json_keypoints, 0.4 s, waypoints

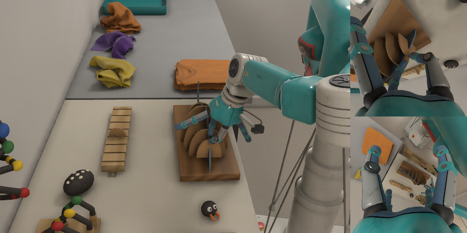R 248 -80 440, 0 0 -100, 0 100 0, 126, tips 0 -73 123, 72 0 123, 0 72 123, -72 0 123. L 378 301 116, 32 -12 -94, -23 95 -20, 12, tips 0 13 123, 95 0 110, 0 -13 123, -94 0 111. Camera 333 1101 682, 15 -83 -54, -98 -18 1
{"right": {"points": [247.8, -80.1, 560.4, 247.7, -153.1, 440.3, 247.6, -7.0, 440.4], "thumb": [0.0, -72.5, 123.2], "index": [72.4, 0.0, 123.3], "middle": [0.0, 72.4, 123.3], "ring": [-72.4, 0.0, 123.3]}, "left": {"points": [339.4, 315.7, 228.4, 374.2, 316.1, 112.4, 381.6, 285.6, 119.0], "thumb": [0.0, 12.6, 123.2], "index": [95.0, 0.0, 109.6], "middle": [0.0, -12.9, 123.1], "ring": [-93.8, 0.0, 110.7]}}

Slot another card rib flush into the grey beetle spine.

{"right": {"points": [248.4, -80.4, 560.3, 248.4, -153.4, 440.3, 248.2, -7.3, 440.3]}, "left": {"points": [331.5, 314.3, 226.4, 367.6, 309.2, 111.6, 372.4, 289.8, 115.8], "thumb": [0.0, 4.1, 123.2], "index": [95.8, 0.0, 108.9], "middle": [0.0, -4.7, 123.3], "ring": [-95.7, 0.0, 108.4]}}
